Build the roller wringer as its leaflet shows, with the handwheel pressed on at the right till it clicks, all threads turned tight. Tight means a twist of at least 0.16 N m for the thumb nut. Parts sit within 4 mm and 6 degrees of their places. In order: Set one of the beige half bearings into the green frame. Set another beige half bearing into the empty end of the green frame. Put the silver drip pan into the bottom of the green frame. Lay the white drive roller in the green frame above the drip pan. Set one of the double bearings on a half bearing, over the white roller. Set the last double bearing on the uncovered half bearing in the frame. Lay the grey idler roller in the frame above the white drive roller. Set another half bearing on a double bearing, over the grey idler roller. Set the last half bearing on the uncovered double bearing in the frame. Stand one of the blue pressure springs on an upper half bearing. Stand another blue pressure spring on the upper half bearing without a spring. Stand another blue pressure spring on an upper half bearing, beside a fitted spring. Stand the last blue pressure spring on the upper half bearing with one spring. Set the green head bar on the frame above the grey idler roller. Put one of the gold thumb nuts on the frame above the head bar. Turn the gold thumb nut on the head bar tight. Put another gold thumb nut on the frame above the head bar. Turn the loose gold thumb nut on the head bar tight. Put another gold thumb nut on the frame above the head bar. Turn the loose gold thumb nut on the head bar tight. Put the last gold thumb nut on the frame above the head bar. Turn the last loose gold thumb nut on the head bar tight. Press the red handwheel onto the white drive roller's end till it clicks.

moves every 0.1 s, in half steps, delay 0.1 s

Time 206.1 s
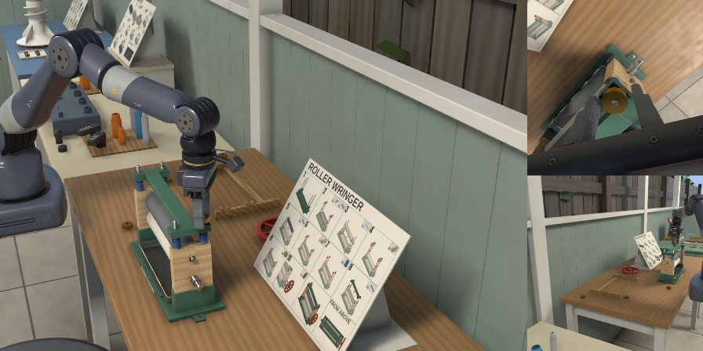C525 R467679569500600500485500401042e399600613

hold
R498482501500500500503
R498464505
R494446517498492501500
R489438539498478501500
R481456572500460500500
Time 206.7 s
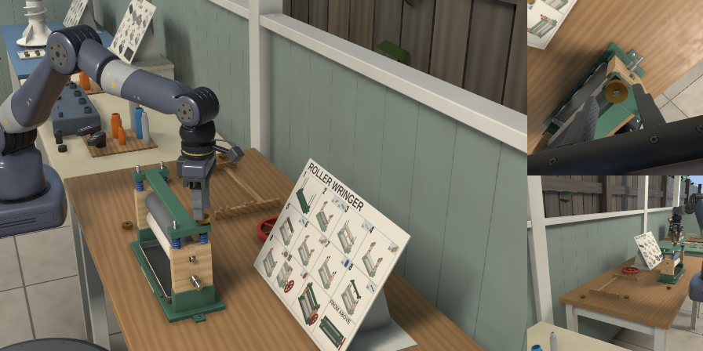C525 R467670571500600500490500400045e396594617

R472480599500444500500
R470494610500438500500
R469496613502436499500
R469498613503436501500
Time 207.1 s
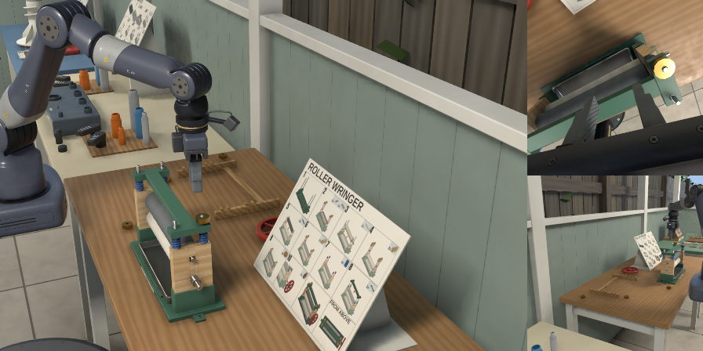C525 R461666593500600499532499405045e388582630

R468498616501436502500
R470498615500436500500
R469498613500436500500
R469500613502436499500
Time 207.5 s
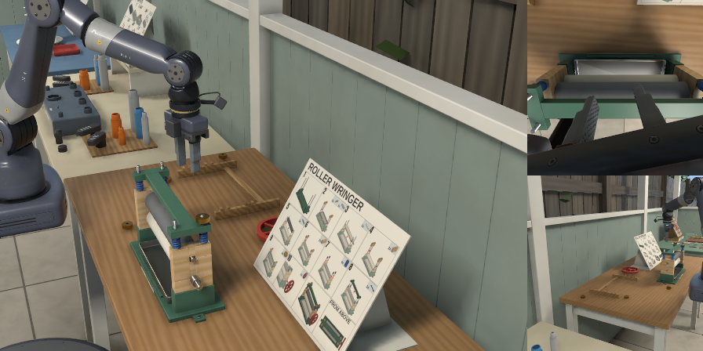C525 R454666618500600499573499432045e379575642

R470504610503436501500
R471510612501434502500
R470514610500436500500
R470520610502436499500
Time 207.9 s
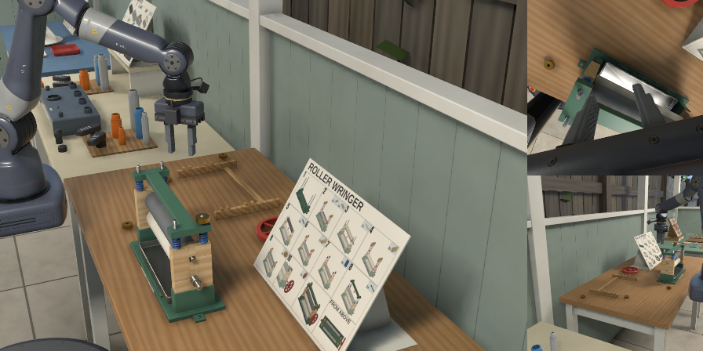C525 R448668643500600499597500475045e373572651

R469526609503436501500
R471532608501434502500
R472536605500436500500
R472544605502436499500
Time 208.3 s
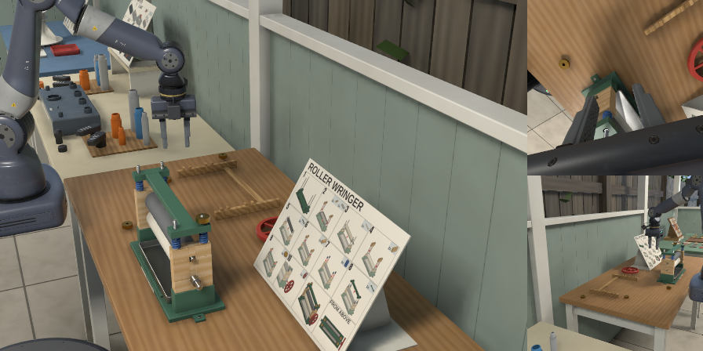C525 R442674667500600499597500525045e372571658

R473548601503436501500
R474550598503436501500
R474552598502436499500
R472554599500438500500
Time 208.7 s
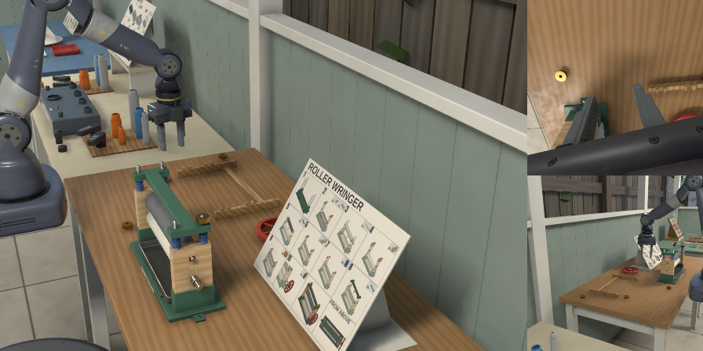C525 R436685689500600500573500569045e376574668

R474554598501438502500
R476552597503436501500
R474552598502436499500
R472554599502438499500
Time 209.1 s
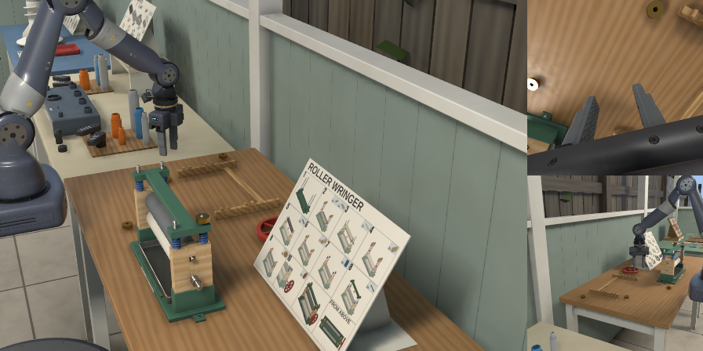C525 R430697711500600499532501595045e381580681

R475552596503440501500
R477548589503442501500
R480540574502452499500
R486528553502466499500
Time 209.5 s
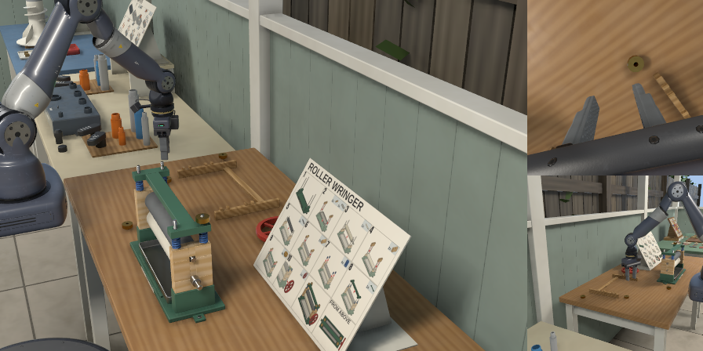C525 R424708732500600500487500599045e383588695

R492518533500478500500
R495508515500490500500
hold
hold
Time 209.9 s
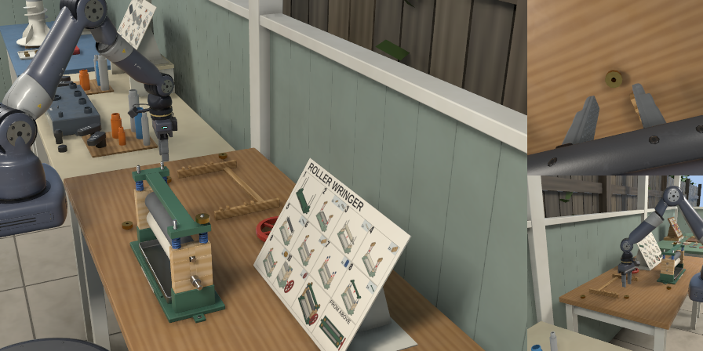C525 R423712739500600499473501596045e384591698

hold
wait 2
R502498495
hold
R500498496
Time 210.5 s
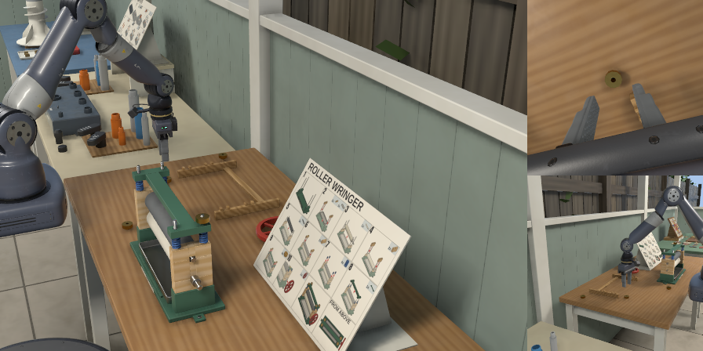C525 R423712738500600500473500596045e384591698

hold
hold
R499512498
R501528497
R502548495
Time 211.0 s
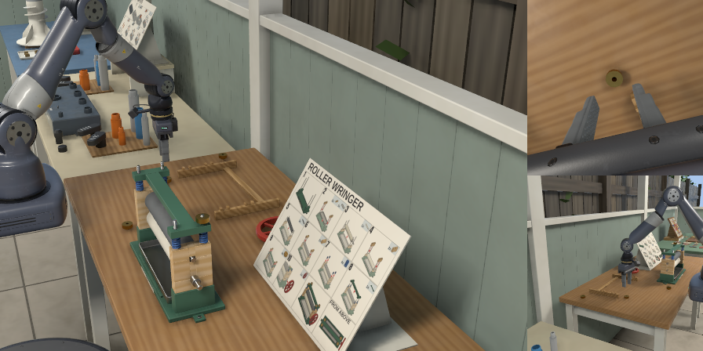C525 R423714738500600500473500596045e385593699

R502560495
R503560497
R501552497
R499540496
